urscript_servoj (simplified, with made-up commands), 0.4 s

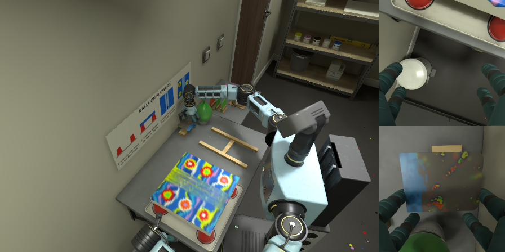R joints 83 63 -86 70 -91 86 -149, 525 -453 68, -1 2 -100, 91 -41 -2, 84, tips 19 -49 131, 19 52 131, -19 37 131, -19 -39 132. L joints 84 64 -77 93 -77 90 -151, 497 288 151, 0 -29 -96, -100 0 0, 100, tips 19 58 131, 19 -58 131, -19 -58 131, -19 58 131. Torso joints 639. Base. Camera 320 574 1095, 14 -69 -71, -98 -19 -1
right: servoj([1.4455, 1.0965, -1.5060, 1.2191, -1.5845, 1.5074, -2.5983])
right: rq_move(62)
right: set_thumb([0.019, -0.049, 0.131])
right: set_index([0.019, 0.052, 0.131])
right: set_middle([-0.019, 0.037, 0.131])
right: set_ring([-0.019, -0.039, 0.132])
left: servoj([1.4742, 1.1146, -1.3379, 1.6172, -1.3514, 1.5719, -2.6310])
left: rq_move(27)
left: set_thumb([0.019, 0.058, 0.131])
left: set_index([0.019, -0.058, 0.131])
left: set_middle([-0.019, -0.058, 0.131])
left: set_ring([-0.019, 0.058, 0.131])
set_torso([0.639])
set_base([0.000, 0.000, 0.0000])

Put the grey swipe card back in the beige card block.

right: servoj([1.3653, 1.0488, -1.5211, 1.1321, -1.5939, 1.4022, -2.6471])
right: rq_move(96)
right: set_thumb([0.019, -0.043, 0.131])
right: set_index([0.019, 0.041, 0.132])
right: set_ring([-0.019, -0.040, 0.132])
left: set_index([0.019, -0.057, 0.131])
set_base([0.000, 0.000, -0.0001])
